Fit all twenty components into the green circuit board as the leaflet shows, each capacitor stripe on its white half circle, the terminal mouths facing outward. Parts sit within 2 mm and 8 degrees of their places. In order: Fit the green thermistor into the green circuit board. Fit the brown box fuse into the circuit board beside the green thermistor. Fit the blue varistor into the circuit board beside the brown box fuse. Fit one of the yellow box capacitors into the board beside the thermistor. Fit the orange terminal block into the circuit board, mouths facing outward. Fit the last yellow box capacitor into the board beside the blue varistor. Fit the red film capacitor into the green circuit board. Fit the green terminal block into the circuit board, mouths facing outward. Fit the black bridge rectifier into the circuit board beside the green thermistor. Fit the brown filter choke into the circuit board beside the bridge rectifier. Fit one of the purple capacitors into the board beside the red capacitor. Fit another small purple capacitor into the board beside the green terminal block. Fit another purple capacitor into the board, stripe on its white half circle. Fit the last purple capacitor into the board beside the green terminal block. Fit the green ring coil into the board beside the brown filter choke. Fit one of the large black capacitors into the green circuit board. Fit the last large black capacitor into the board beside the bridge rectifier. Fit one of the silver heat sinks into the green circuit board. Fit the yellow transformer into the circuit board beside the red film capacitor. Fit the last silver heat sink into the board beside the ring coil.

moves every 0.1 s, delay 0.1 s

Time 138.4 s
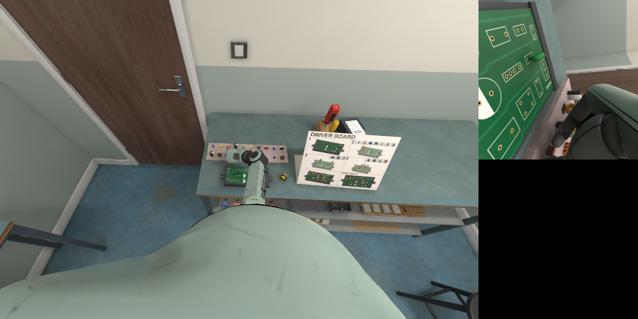C558 R495728401505574567400500507005t519539649i521574650m508553590r486548580e510658283

Ri501494500
Rt501503499i501496499m500500499r500500499
Rt501505498i501495498m500500496r500500497
Rr500500496
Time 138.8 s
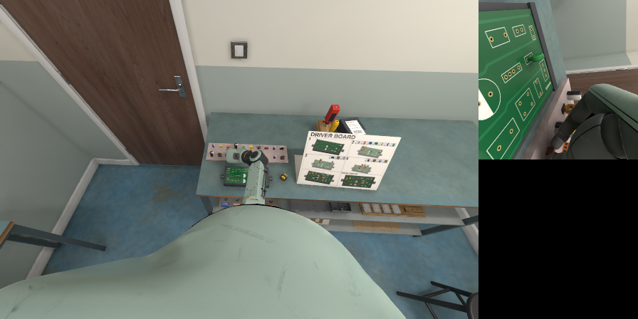C558 R495727401505574567400500507000t519543649i521571651m508553589r486548580e510658283

Rt500508498i501493498m500500496
Rt500507499m500500496r500500496
Rm500500496
R500499501
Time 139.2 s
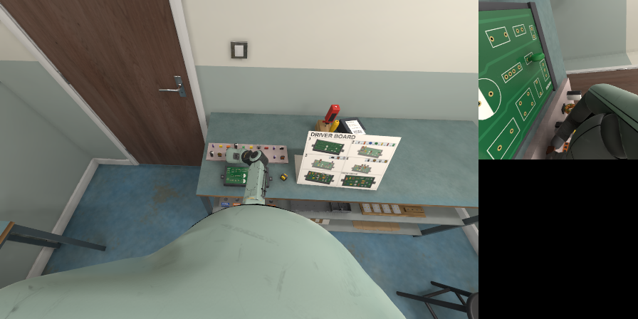C558 R495727401505574567400500507000t519544649i521571650m508553585r486548576e510658283

R500494501m500500497r500501498
R500488500t501506498
R498483495500505500500i501494499m500500499
R496481490500512500500m500500501r500501500
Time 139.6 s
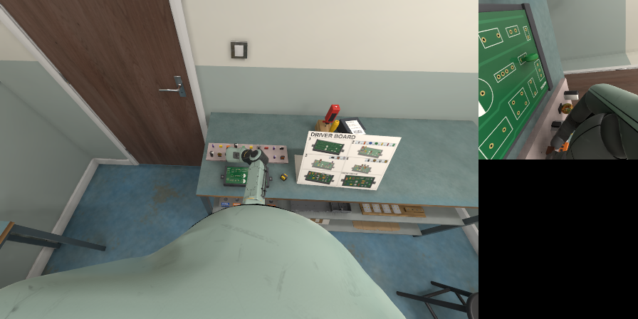C558 R495725401505574567400501507000t519544649i521570650m508553581r486549572e510658282

R493485485500517500500t501505499
R492490482501521501500
R493495483501521501500
R493498485501518500500t501506498
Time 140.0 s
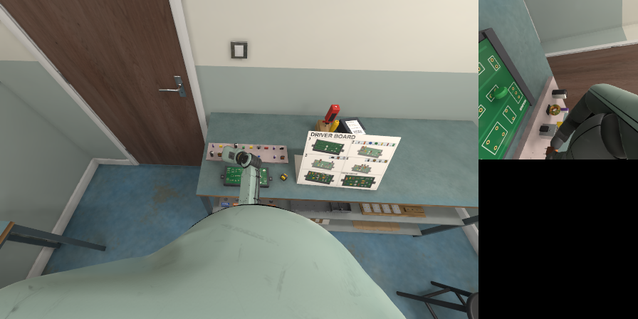C558 R493719396518575564404500526000t519544649i522570651m508553581r486550572e505663268

R494500486501517500500
R494501487501516500500
R494500488501515500500t501507498i501493498
R495500488500515500500m500500499r500500499
